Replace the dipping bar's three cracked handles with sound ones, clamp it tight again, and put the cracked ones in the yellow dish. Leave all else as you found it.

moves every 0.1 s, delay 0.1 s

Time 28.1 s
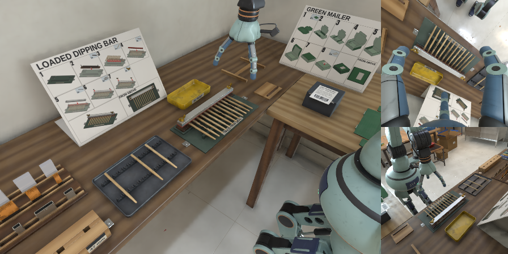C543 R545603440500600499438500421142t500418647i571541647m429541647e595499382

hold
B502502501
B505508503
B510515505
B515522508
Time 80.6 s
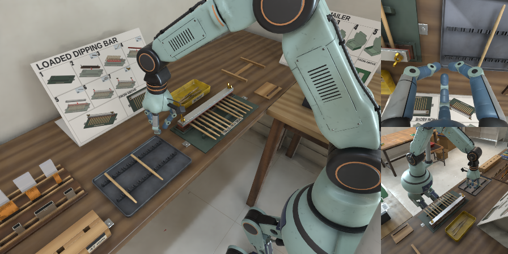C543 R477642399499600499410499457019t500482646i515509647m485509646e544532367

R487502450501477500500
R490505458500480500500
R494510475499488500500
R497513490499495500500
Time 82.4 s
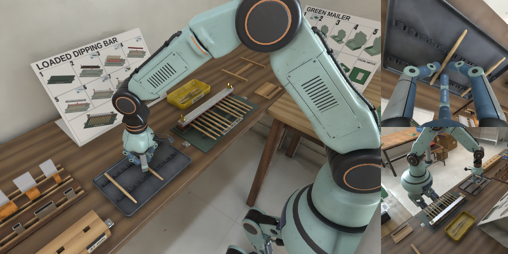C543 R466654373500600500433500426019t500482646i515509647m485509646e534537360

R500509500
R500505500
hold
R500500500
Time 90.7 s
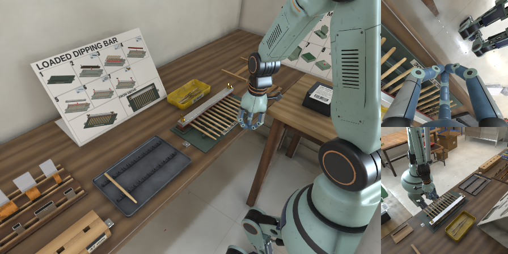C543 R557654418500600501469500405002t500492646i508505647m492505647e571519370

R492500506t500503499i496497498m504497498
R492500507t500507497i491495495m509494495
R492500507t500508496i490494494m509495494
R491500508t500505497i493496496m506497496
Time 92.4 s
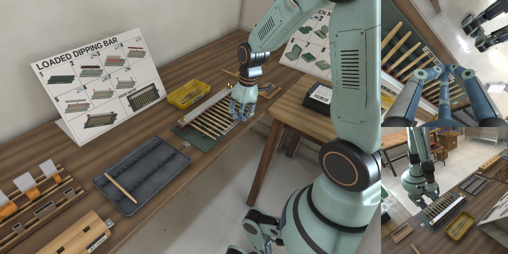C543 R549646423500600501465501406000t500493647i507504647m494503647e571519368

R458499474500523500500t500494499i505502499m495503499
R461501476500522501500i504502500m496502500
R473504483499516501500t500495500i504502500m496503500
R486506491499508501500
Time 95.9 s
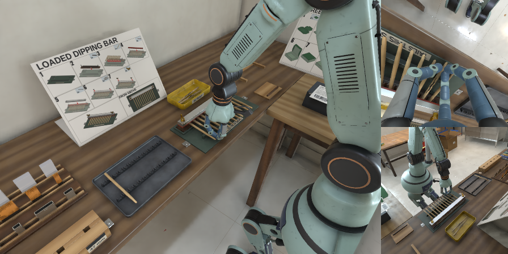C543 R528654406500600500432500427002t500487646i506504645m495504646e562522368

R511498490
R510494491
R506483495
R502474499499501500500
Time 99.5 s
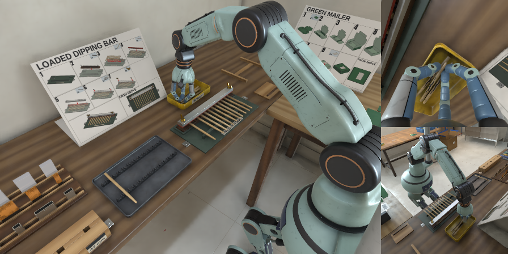C543 R496657463496600495419500559007t500483647i508505645m494505645e544558402

Rt500502500m496502502
Ri501501500m495502502
Rt500502500
Rm494503503
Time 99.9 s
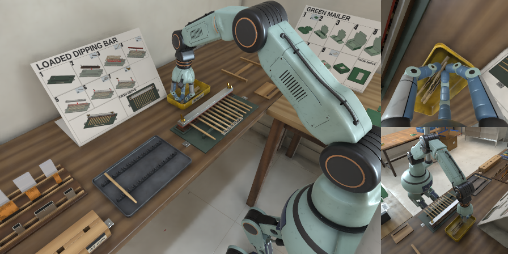C543 R496657463496600495419500559007t500484647i510506645m494505645e544558402

Rm494503503
Rm493503503
R500500500
R500494500m493503503
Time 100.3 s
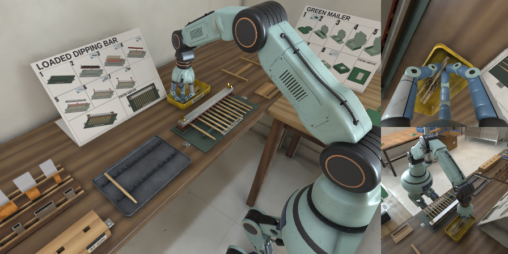C543 R496657463496600495419500559008t500485646i510506645m493506645e544558402

R500486500
R500476499500499500500i502501501m496502501
R499471496500498500500i503501501m499500499
R495473486500494500500m500499499
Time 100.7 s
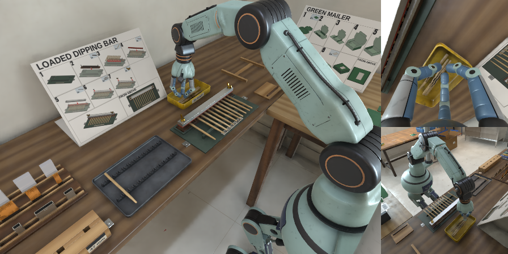C543 R496649463496600495419500558013t500485646i510507646m486509647e545555401

R490479474500490500500t500499500i503501500m500499499
R484488459501484500500i502501500
R479496448501479501500
R478499443501477500500
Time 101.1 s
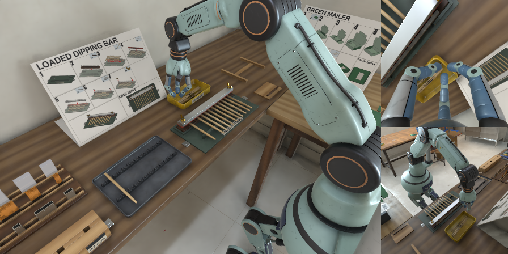C543 R490642449496600496409499541015t500484646i513508646m486508646e545546393

R478500442501477500500
R478500442501477500500
R478500442501477500500t500499500i501501500m499501500
R478500443501477500500
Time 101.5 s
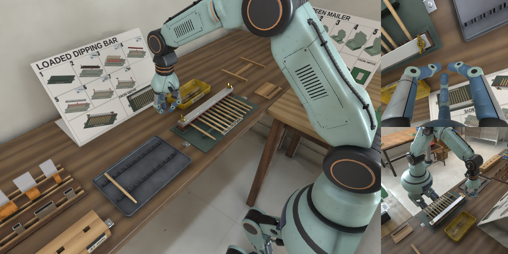C543 R480641423498600497400498507016t500484646i514508646m486508646e543539380

R478500442501477500500
R478500442500477500500
R478500443500477500500t500499500i501500500
R478500443501477500500m499500500
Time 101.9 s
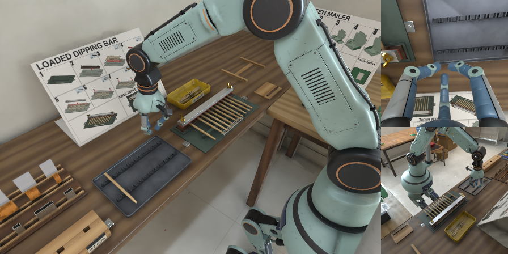C543 R470642398499600498404498472018t500483646i515509646m485509646e540535369

R478500442501477500500m499501500
R478500442500477500500
R478500443500477500500
R480502447500479500500
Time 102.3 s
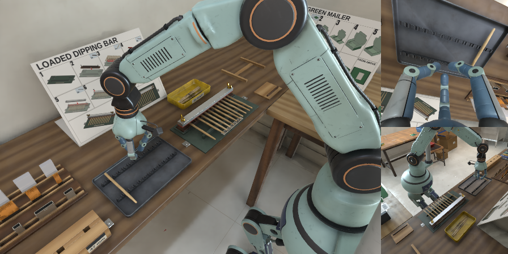C543 R460641372499600500420499440019t500482646i515509646m484509646e535535359

R483505454500482499500
R488510471500488500500
R495513488500495500500
R499509498
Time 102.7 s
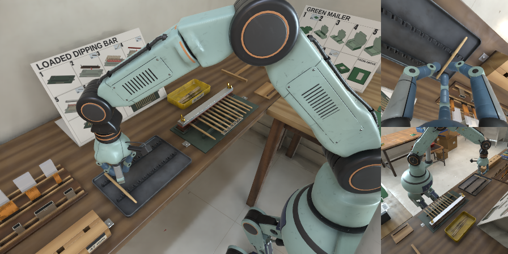C543 R453645356500600501436501423020t500482646i515509646m484509646e530539352

hold
hold
hold
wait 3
R496504498500501500500
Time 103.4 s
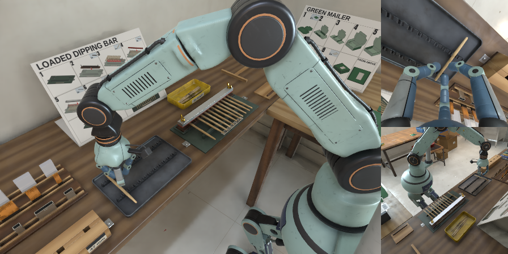C543 R453646356500600500436500423020t500482646i515509646m484509646e529540352

R492509496500502500500
R491513496500502500500
R493515496499502500500
R495513498
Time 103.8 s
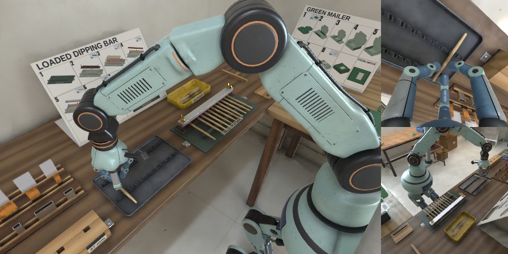C543 R451650355501600500434501425020t500482646i515509646m484509646e526543352

R498512499500501501500
R499510500
R500509500
hold
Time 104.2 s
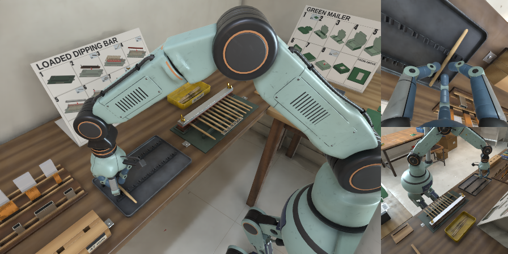C543 R449655354500600500433500426020t500482646i515509646m484509646e523546352

R500502500
R500500500
Rt500504500i496498500m504498500
hold
Rt500504500m504497500
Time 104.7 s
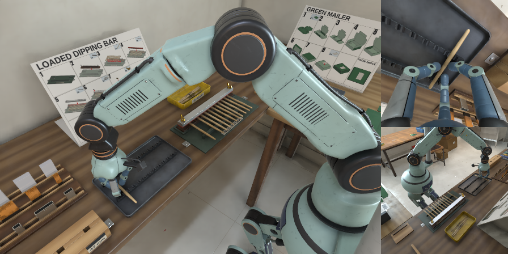C543 R449656354500600500433500426018t500483646i515508646m485509646e523546352

Rt500504500i496498500m504497500
Rt500499500i501500500m504497500
Rt500499500i501500500m504497500
Rm505497500
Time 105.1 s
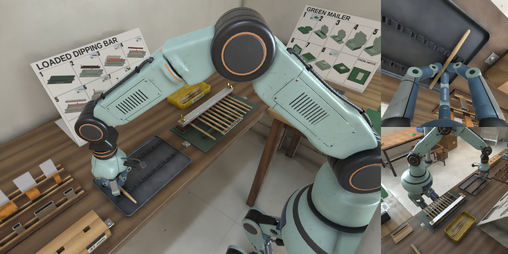C543 R449656354500600500433500426011t500486647i511507647m489507647e523546352

Rt500503499i498499499m502498499
Rt500507497i494496497m505496496
Rt500509496i491495495m507495494
Ri493496497
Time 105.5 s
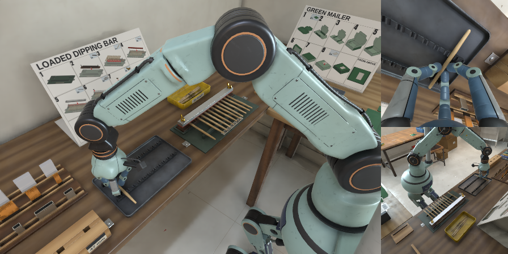C543 R449656354500600500433500426009t500485647i511507646m492506647e523546352

R500496500i496496498m503495497
R500490500i498496499
R500483500m502494498
R501477500
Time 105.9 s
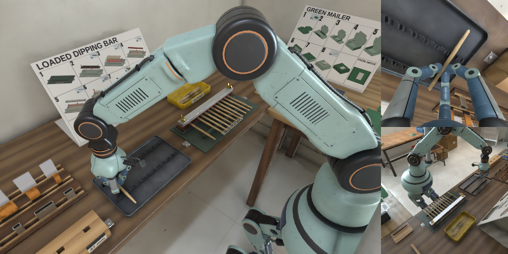C543 R449654354499600500433499426005t500486646i508506645m494505645e524545352

R502474502
R505474504500500499500
R512478510
R521483518499500499500
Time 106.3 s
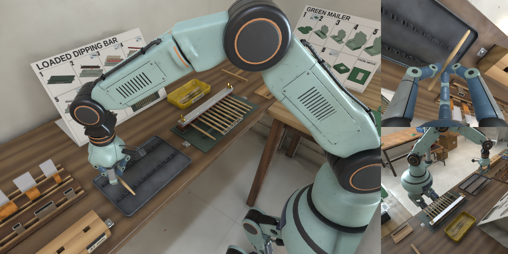C543 R450643355500600500433500426005t500486646i508506645m494505645e528541352

R531489526499500499500
R539496533499500498500
R544500537499500498500i499495498m502493498
R545500539499500498500
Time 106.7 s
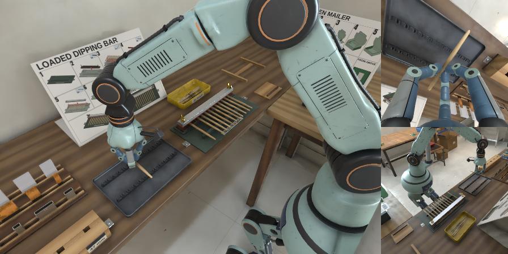C543 R464638366501600498433499426005t500486646i508506645m494505645e538533356

R545500538499500497500
R544500538499500497500
R544500538499500498500
R545500538499500498500
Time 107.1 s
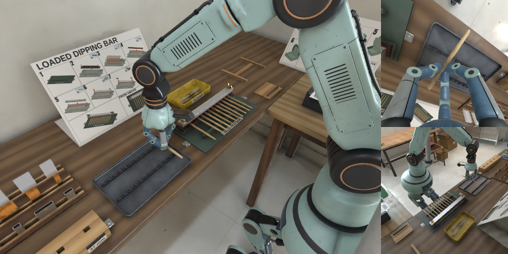C543 R484639382503600496433499426005t500486647i508505645m494505645e549526361

R545500538499500497500
R544500537
R544501538499500498500i500495499m501494498
R544503537499500497500
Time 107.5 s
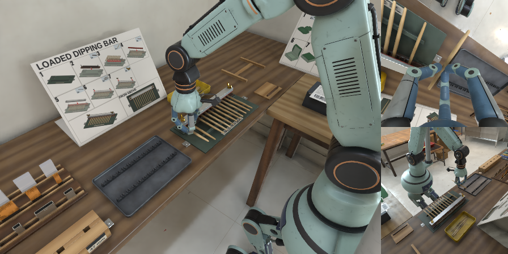C543 R504638399505600494433499426005t500486647i508505645m494505645e558523364

R536510530
R524520521500500498500
R513523512
R505520506
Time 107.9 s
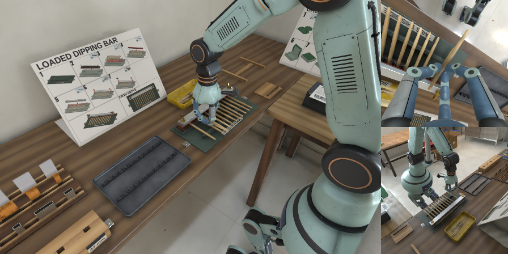C543 R519643411507599492433499426005t500485647i508505645m494505645e560523369

R502513501
R500505500
hold
hold
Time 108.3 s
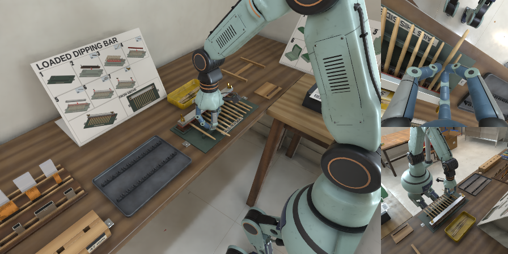C543 R521649413508599492432500426005t500485647i508505645m494505645e558525372

R500500500
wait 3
R499503501
R497505502499500499500
R496506503t500509496
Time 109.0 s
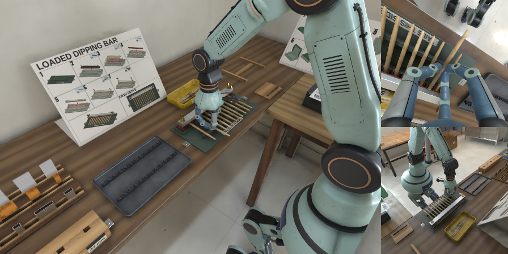C543 R521650413508599492432500426005t500485647i508505645m494505645e558526372

R497506503
R498506502
R498504501
R499502501
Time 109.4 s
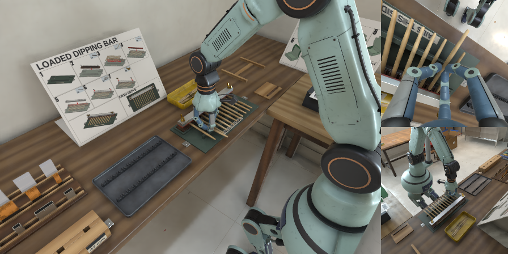C543 R520652414509599491432500426005t500485647i508505645m494505645e555528375

Rt500507497i500497499m501496499
R500500500t500502499i500499500m500499500
Rt500499500i501501500m499501500
Rt500497500i503501500m497501500
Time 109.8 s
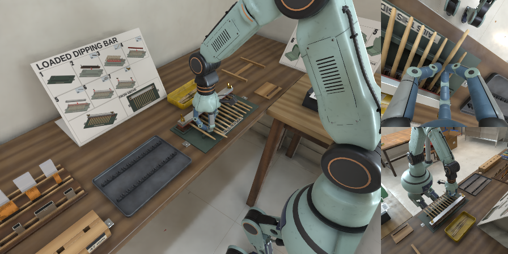C543 R519653414509599491432500426006t500485647i508505645m493505646e555528375

Ri503501500
hold
hold
R500498500
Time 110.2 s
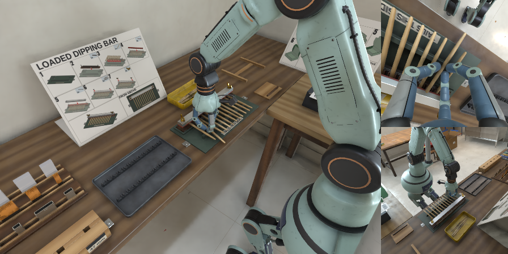C543 R519653414509599491432500426011t500482647i511506645m491506646e555528375

R500497500t500497500i503502500m494503500
R500497500t500498500i504502501
R500497500i504503501m494503501
Ri503502501m496502501
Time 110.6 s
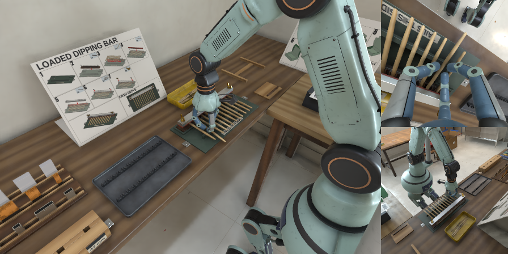C543 R519652414509599491432500426017t500480647i513507645m487508646e555528375

R500499500
hold
hold
R501495500
R503490498t500501500
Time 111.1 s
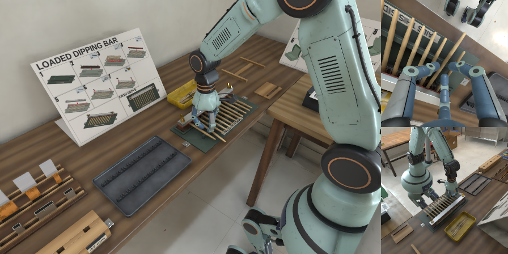C543 R519651414509599491432500426022t500480647i516509646m484510646e556527374

R512492492502501502500t500504498i497498499m504497498
R521495486504503504500t500505500i497498501m503498500
R526497483505503505500t500502499i498499499m503498499
R525497484504503504500t500505498i494497497m506497497
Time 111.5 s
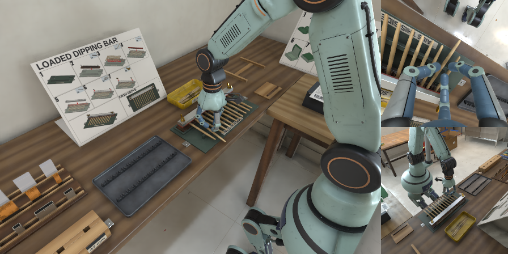C543 R524648411506600494431500428017t500483646i514508646m486508646e561523369

R519498488503502503500t500501500i499499500m501500500
R513499491502501502500t500504499i495497498m504498498
R507500495501501501500t500506497i492495496m507496496
Rt500499501i500500501m499500501
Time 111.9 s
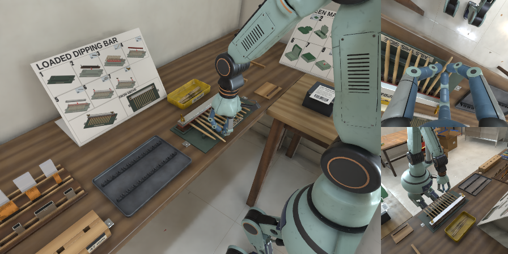C543 R533647405500600500429500430010t500486645i511506645m489507645e569518362

Rt500501500i498499500m502499500
Rt500496502i504502503m496502503
Rt500503499i497498499m503498499
Rt500498501i504502502m497502502
Rt500498502
Rt500497502
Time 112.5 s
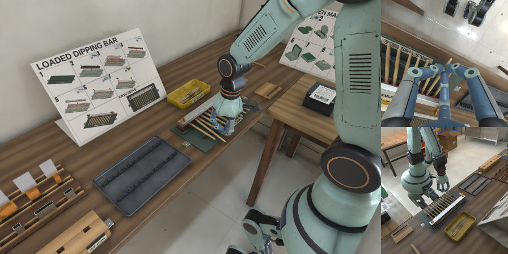C543 R533647405500600500428500430004t500489645i508504645m491505644e569518362

hold
hold
R497505496500501500500
R495511493
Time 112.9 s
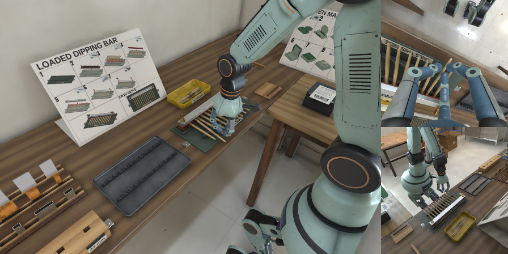C543 R533647405500600500428500430011t500486647i512506646m488507646e569518362

R495513494500501500500
R497513496
R498512498500501501500
R499510499
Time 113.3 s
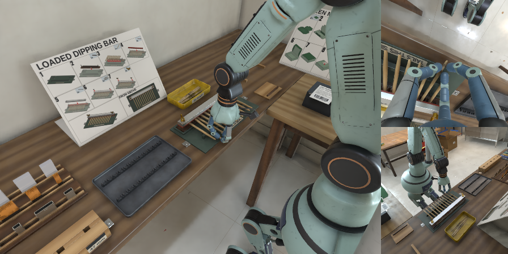C543 R531653402500600500427500431011t500486647i512507646m488507646e566519364

hold
hold
R500500500
Rt500506500i496498501m503498501
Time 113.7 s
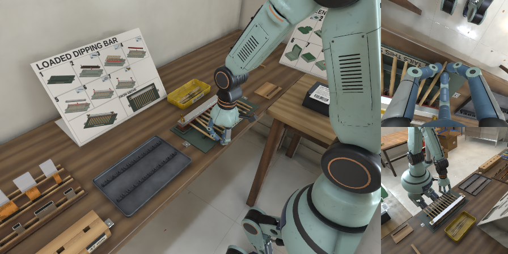C543 R531655402500600500427500432011t500486647i512507646m488507646e564520366

hold
Rt500506500i495498500m504498500
Rt500506499i494497499m505497499
Rm505497500
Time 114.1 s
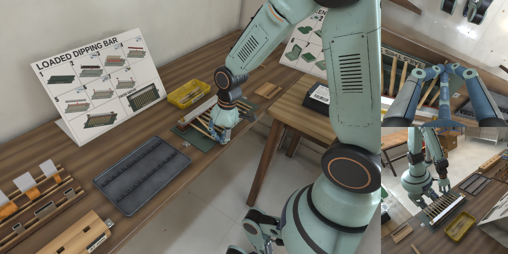C543 R531655402500600500427500432002t500492647i508505647m491505647e564520366

Rm505497500
Rt500505498i494496497m506497497
Rt500510495i488493492m511494492
Rt500514493i484490489m515491489
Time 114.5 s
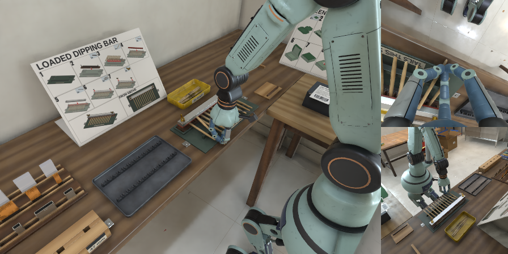C543 R531655402500600500427500432000t500493647i507504648m493504648e564520366

R500500500500499500500t500513493
R501500501500497500500
R502499501500496500500
R502499501500496500500
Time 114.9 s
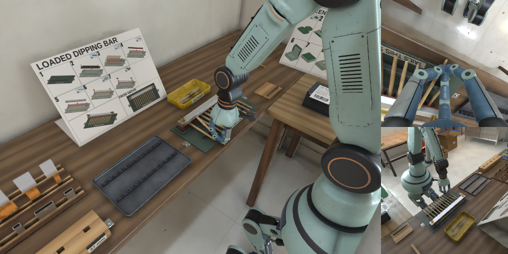C543 R531655402500600500429500430000t500495647i506504647m494504647e564520366

R502499501500496500500
R501499502500496500500
R501500501500497500500
hold
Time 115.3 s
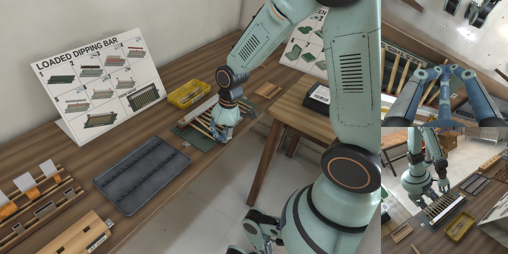C543 R532654403499600500433500426000t500495647i506504647m494504647e565520365

R500500500
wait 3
R500499500
R500497500
R500496501
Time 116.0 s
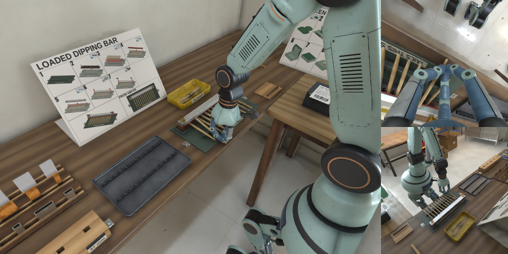C543 R532654403500600500434500425000t500495647i506504647m494504647e565520365

R500497501
R500497500
R499497500
R499497500
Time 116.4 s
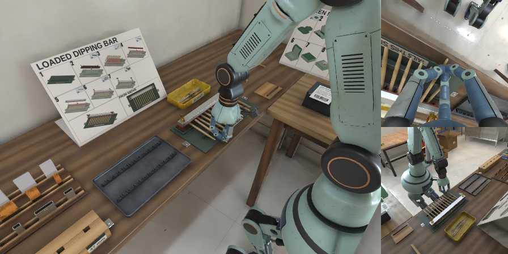C543 R532653403500600500434500425000t500495647i506504647m494504647e566519365

R500496500
R500496500
R500495501
R500493501
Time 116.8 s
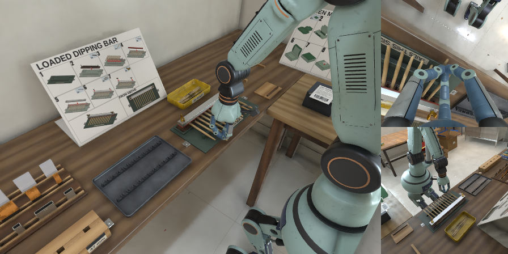C543 R532651403499600500434500425000t500495647i506504647m494504647e567519364

R500492500
hold
hold
hold
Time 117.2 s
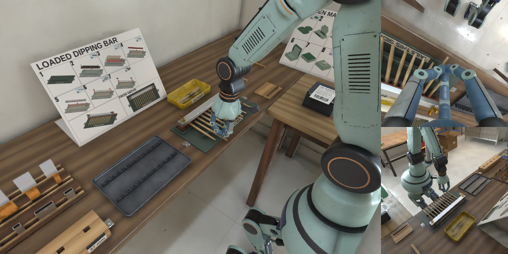C543 R532649403499600500434500425000t500495647i506504647m494504647e568518362

hold
hold
R505500496500492499500
R512501491500483499500
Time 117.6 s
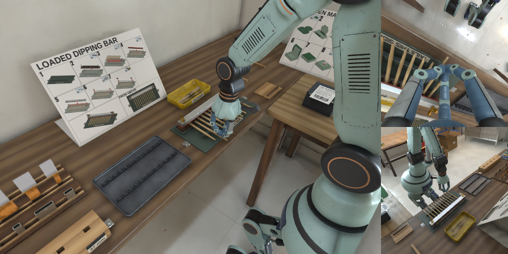C543 R532649403500600500435500424000t500495647i506504647m494504647e568518362

R518503485500475500500
R520506484500472500500
R513511490500480500500
R504515497500492500500
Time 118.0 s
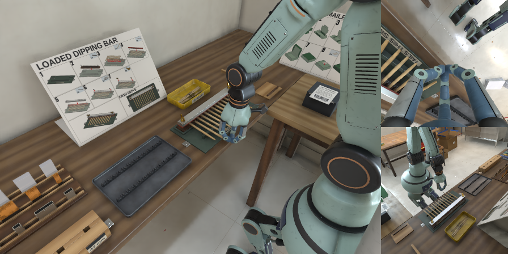C543 R539651397500600500466500406000t500495647i506504647m494504647e571516359

R497511503500498500500
R494504505
R494500505
R493499506
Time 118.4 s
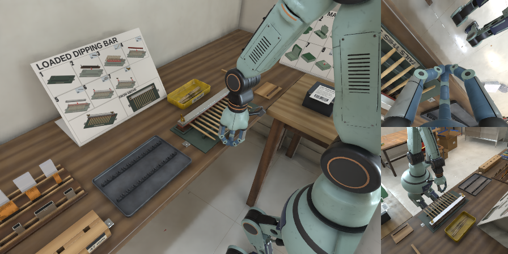C543 R538654398500600500470500405000t500495647i506504647m494504647e568518362

R493499506
R492499507
R491500508t500510495i487492492m512494493
R491500508t500507497i491494495m508496496
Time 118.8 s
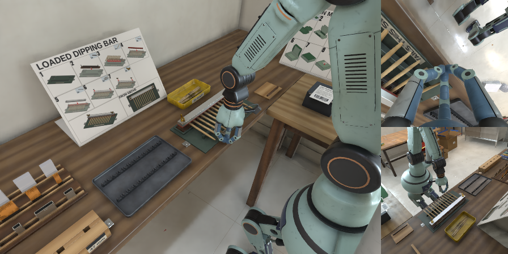C543 R535654401500600500470500405000t500495647i506504647m494503646e567519364

R492500507t500506497i492494495m507496496
R493500506t500508496i490493494m509495494
R496500504t500509495i489492493m511494493
R498500502t500510494i487491492m512493492
